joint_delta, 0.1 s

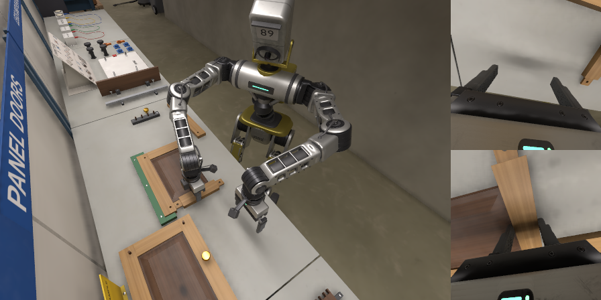R joints 93 10 -114 60 -76 72 75, 546 -66 28, 0 0 -100, 46 89 0, 49. L joints 102 25 -113 65 -72 79 8, 565 180 113, 0 0 -100, -46 -89 0, 110. Torso joints 413. Base. Camera 915 279 825, -59 -33 -73, -50 87 1

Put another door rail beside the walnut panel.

R494495503472504506478490
